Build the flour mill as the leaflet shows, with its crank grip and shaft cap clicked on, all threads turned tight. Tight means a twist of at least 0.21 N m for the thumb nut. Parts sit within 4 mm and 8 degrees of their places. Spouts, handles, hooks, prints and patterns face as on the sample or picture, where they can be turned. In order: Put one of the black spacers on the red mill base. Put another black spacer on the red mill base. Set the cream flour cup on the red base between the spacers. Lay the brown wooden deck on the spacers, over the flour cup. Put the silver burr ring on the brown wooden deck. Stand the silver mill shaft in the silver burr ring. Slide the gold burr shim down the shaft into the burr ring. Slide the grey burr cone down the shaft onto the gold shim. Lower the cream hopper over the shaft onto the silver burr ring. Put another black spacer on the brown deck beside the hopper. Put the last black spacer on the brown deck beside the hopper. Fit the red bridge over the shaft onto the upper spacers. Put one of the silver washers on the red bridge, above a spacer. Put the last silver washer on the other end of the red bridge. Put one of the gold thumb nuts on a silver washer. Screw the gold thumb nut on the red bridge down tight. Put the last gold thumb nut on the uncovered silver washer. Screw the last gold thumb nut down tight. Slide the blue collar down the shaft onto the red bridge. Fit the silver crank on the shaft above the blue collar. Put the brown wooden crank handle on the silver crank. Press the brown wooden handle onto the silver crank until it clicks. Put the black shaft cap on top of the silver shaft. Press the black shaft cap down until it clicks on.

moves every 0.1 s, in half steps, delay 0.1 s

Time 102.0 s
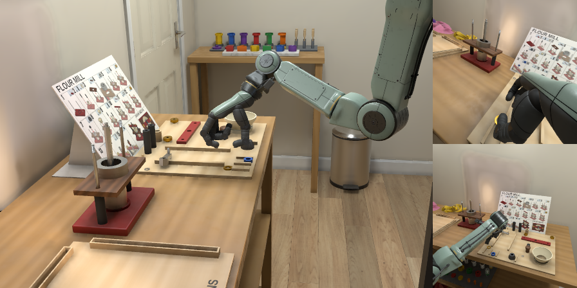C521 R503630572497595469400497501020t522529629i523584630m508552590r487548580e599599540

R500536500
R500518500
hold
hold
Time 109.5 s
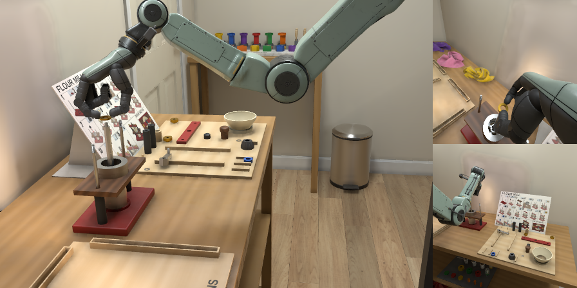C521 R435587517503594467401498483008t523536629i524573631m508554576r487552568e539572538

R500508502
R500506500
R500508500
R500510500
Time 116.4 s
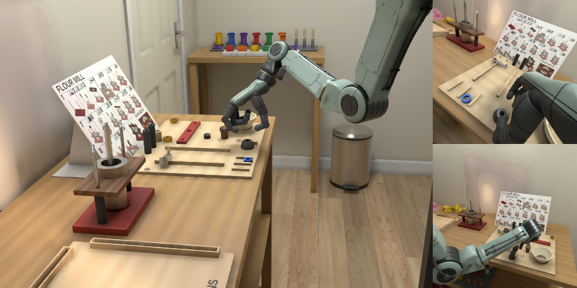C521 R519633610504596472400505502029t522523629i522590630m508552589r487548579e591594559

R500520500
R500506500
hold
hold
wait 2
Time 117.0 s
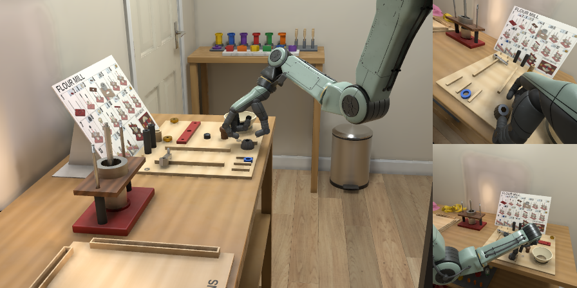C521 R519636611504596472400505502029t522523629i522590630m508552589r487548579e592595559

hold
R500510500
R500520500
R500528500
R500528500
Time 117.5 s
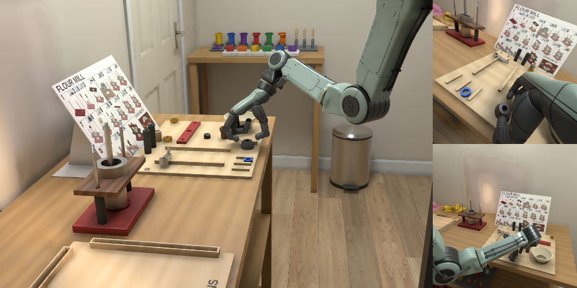C521 R519639611505596472400505502029t522523629i522590630m508552589r487548579e592595558

R500526500
R500520500
R500510500
R500506500
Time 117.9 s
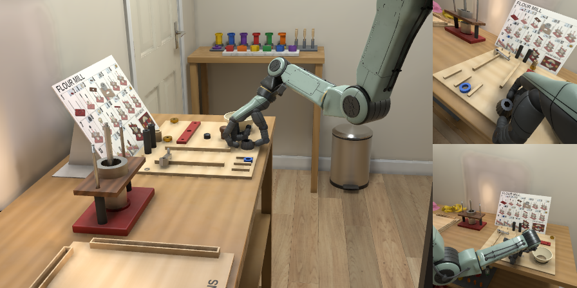C521 R519644611504596472400505502029t522523629i522589630m508552589r487548579e592595558

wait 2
Rt500501500i500499501
Rt500504500i500496501
hold
Rt500505500i500496501
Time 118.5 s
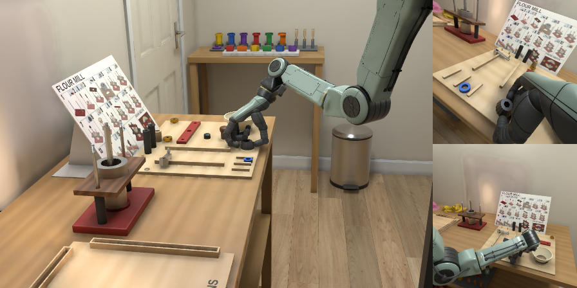C521 R519644611504596473400505502025t522525629i522586629m508552589r487548579e592595558

Ri500496501
Rt500499500i500496501
Rt501501499i500498500
Rt501509497i501492498m500500497r500500497
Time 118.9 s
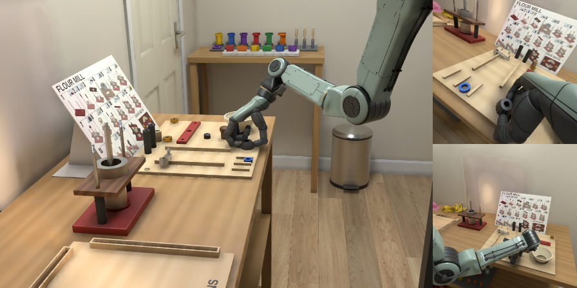C521 R519644611504596473400505502022t522526629i523583630m508552589r487548579e592595558

Rt502517495i502487495m500499496r500500496
Rt502517494i503485494
Rt502519494i503483494m500500496r500500497
Rm500500496r500500497
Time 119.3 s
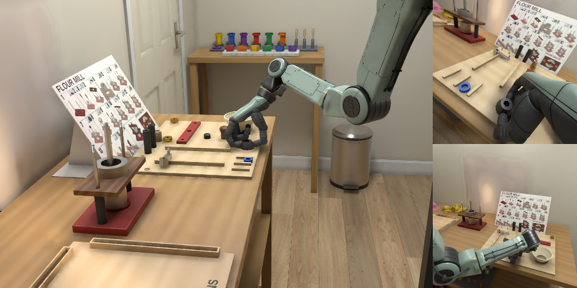C521 R519644611504596473400505502019t523529629i523583629m508552586r487548576e592595558

R502502498m500500496r500500497
Rt501518493i503483493m500500496r500501497
Rm500500496r500501497
hold
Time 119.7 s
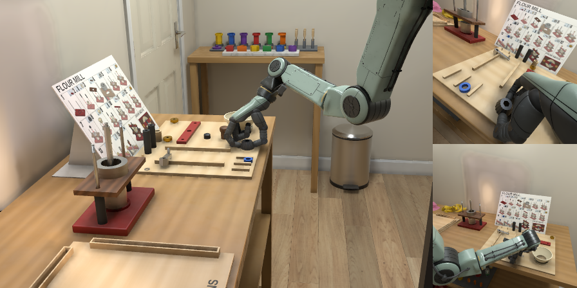C521 R519644611504596473400505502019t523529629i523582630m508552580r487549572e592595558

R500498498m500501497r500501497
R500492498
R500480500t500517494i502484494m500501498r500501498
R498466500t500512495i502488496m500501498r499501498
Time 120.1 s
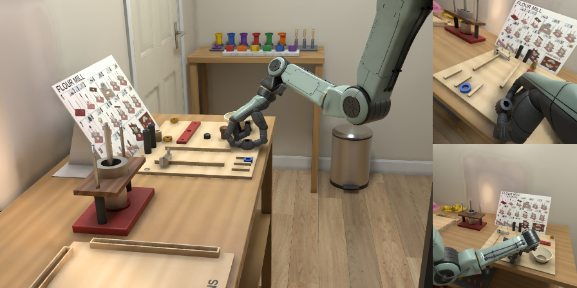C521 R519643610505596472400505502020t523529629i523582630m508553577r487550568e592595558

R492444493t500508497i501492498m500501498r499502498
R481428479500498500500t501509496i502491497m500501499r500501499
R461432456500494500500t501511496i502490496
R444446435498490500500t501513495i502488495m500500501r500500501
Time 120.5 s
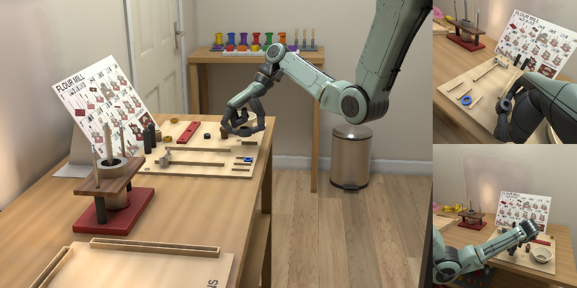C521 R516631607505596473400505501020t522529629i523582630m508554575r486552566e591595558

R435454426498490500500t501515494i502486494
R433454426500490500500t501517493i502484493
R433454428500490500500t502519492i503483492
R436454430498490500500
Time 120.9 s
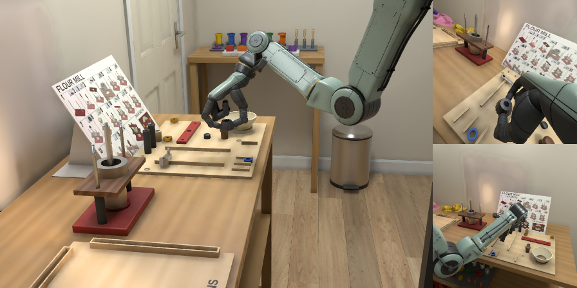C521 R502620591507596474400506493020t522529629i523582630m508554575r486552567e586594556

R435454428498490502500
R435454428498490502500
R435454428498490500500
R435454428498490500500
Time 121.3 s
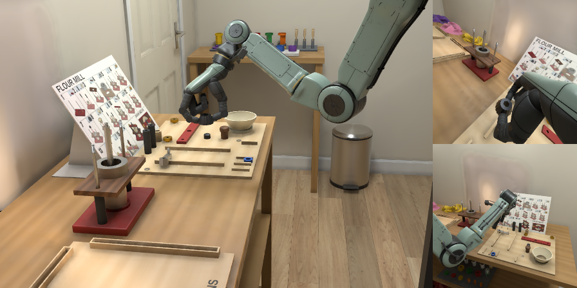C521 R487610575509596474401506485020t522529629i523582630m508554575r486552567e577592555

R435454428498490502500
R435454428500492502500
R435454428500492502500
R435454428498490502500
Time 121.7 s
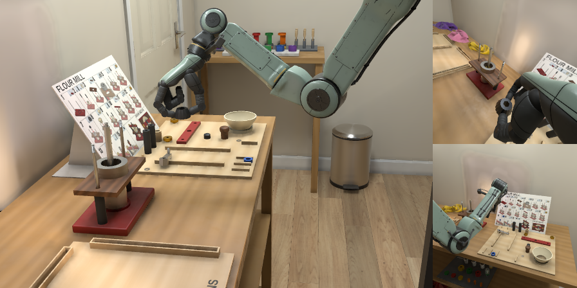C521 R473600559511596475403506478020t522529629i523582630m508554575r486552567e565587554

R435454428498490500500
R435452428500490500500
R435452428500490502500
R435454428500490502500
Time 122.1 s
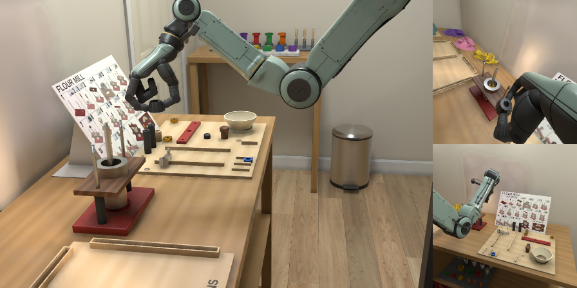C521 R458590543514596476405506470020t522529629i523582630m508554575r486552567e551580550

R435454428500492502500
R435454428498492502500
R438460432498490502500
R442472435500492502500
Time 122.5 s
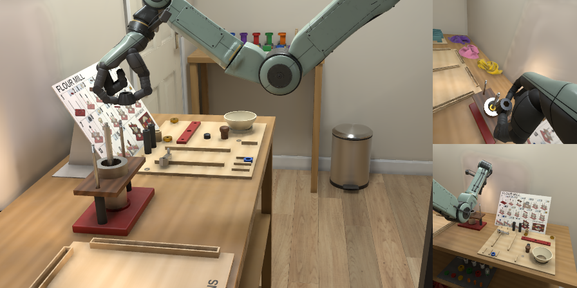C521 R444580527515596476407506463020t522529629i523582630m508554575r486552567e537569545

R455502451500494502500
R470530468
R487540487
R498536498498500502500
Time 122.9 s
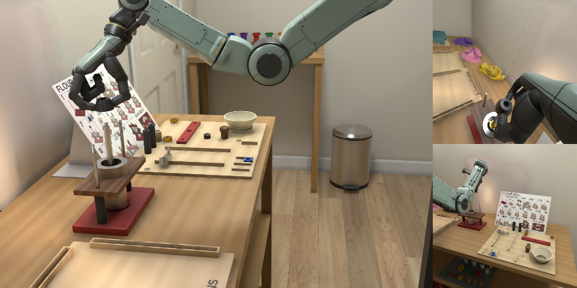C521 R435582517516596477409506459020t522529629i523582630m508554575r486552567e529562540

R502522504
R502506504500500502500
hold
R500498500
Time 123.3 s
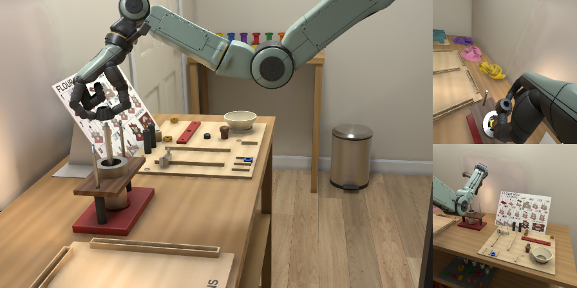C521 R435586517515596477409505459020t522529629i523582630m508554575r486552567e531564540

hold
hold
Rt501518493
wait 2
R502506502500502498500
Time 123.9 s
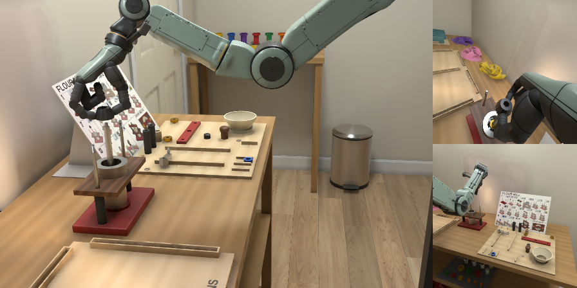C521 R435586517515596477409505459020t522529629i523582630m508554575r486552567e531564540

R502514504
R500512504500502498500
R500506502
R500506500
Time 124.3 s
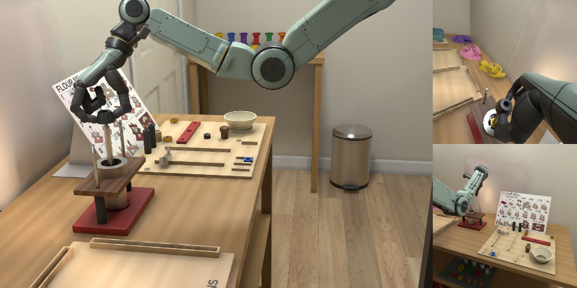C521 R435589517516596477408506460020t522529629i523582630m508554575r486552567e531564540

R502508500
R502508500
R500508500
R500508500
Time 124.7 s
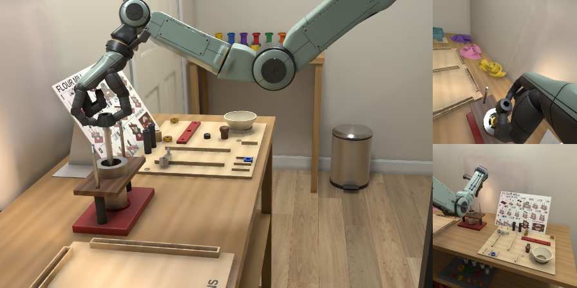C521 R435591517516596477408506460020t522529629i523582630m508554575r486552567e532565540

R502508500
R502506500
R500504500
R500502500
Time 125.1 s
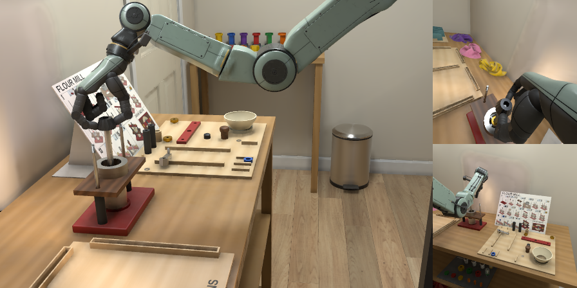C521 R435593517516596477408506460020t522529629i523582630m508554575r486552567e532565540

hold
hold
hold
R500510500
R500524500
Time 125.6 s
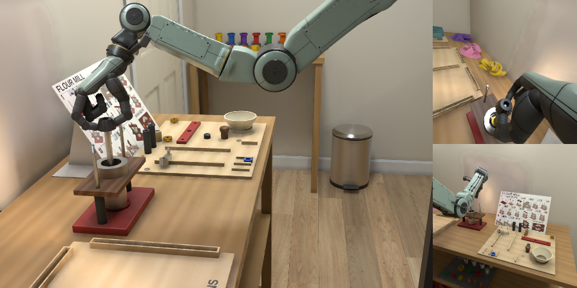C521 R435593517516596477408506460020t522529629i523582630m508554575r486552567e533566539

R500540500
R500552502
R502556502
R502550500
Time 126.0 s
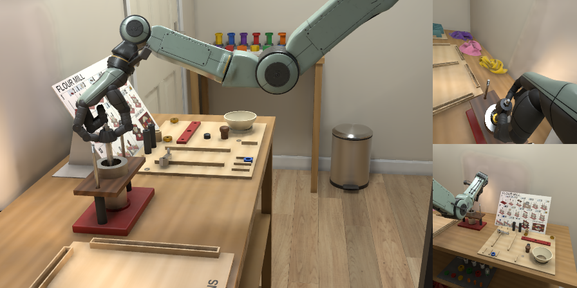C521 R435601517517596477408506460020t522529629i523582630m508554575r486552567e534567539

R500538500
R500526500
R500518500
R502514500
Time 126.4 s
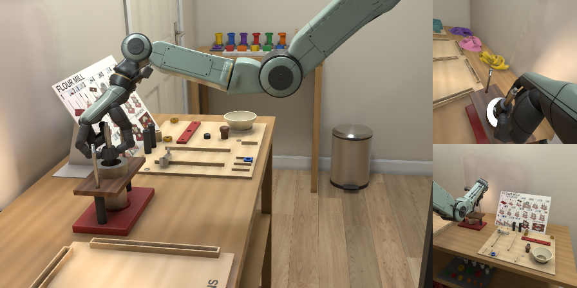C521 R435611517516596477408506460020t522529629i523582630m508554575r486552567e536569539

hold
hold
R500498500
hold
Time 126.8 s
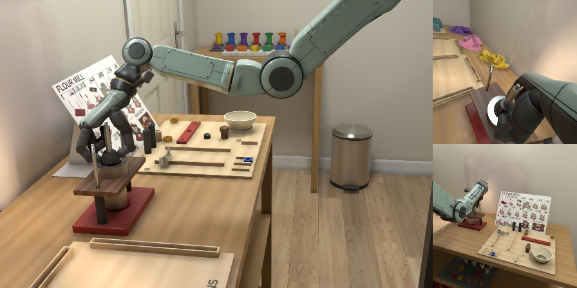C521 R435613517516596477408506460020t522529629i523582630m508554575r486552567e536570539

R500500500t501514495i503486494
Rt500505498i501495498
R500500500t500499500i500501500
hold
Rt500499500
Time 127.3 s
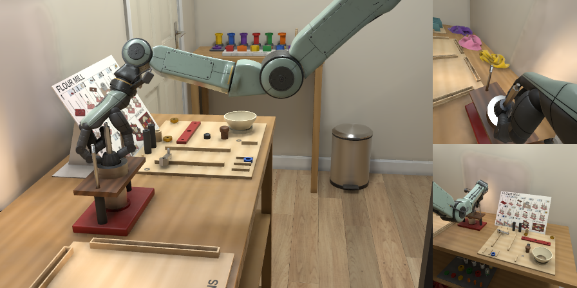C521 R435613517516596477408506460020t522529629i523582630m508554575r486552567e536570539

Rt500496500i499504500m500499506r500498505
Rt500495499i499506500m500499507r500499506
Rm500500507r500499506
Rm500500507r500499506
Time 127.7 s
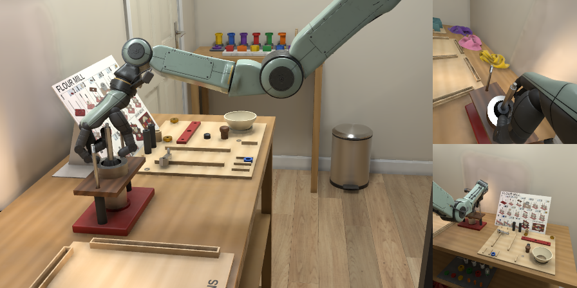C521 R435613517516596477408506460027t522524629i522587630m508553582r486551572e536569539

Rm500500506r500499505
R502498502m500499505r501498504
R502488500
R500472500r500499502
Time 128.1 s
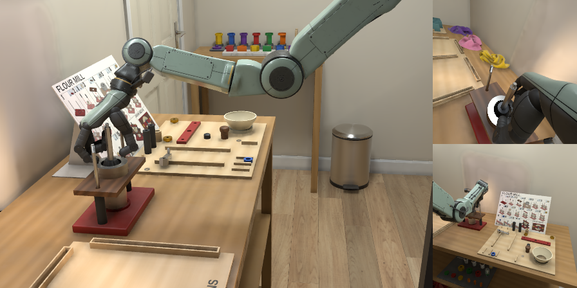C521 R435612517516596477408506460028t522523628i522589630m508552589r487549579e536570539

R500446500
R500426500
R500416500
R500420500
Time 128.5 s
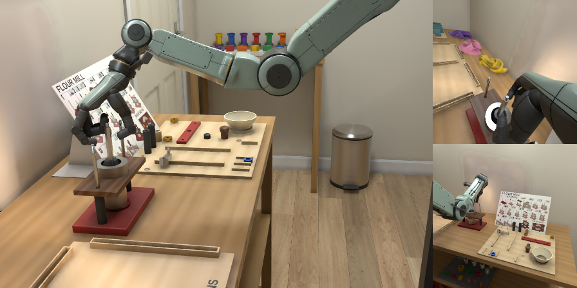C521 R435600517516596477408506460028t522523628i522589630m508552589r486548580e535568539

R500440500
R500462500
R500482500
hold
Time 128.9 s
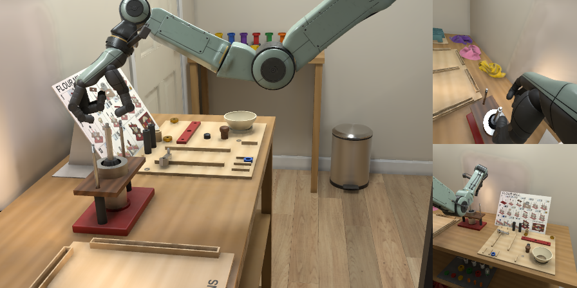C521 R435588517516596477408506460028t522523628i522589630m508552589r486548580e531564540

hold
hold
Rt501498504i500504507m499500505
Rt501489515i501515517m499503524
Rt499476519i504527518m498527549
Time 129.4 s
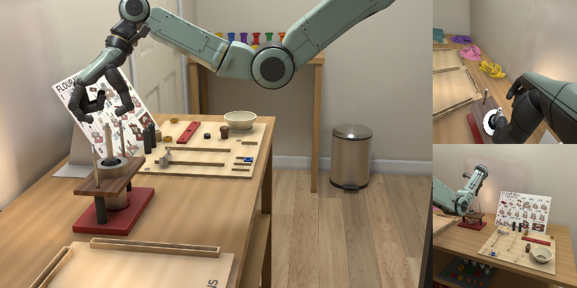C521 R435588517516596477408506460031t522522631i522592636m508552593r486548580e531564540

Rt501469513i508525510m500564551
Rt498477504i507518502m501561532
Rt498488499i505508499m502541509
Rt497496499m501519500
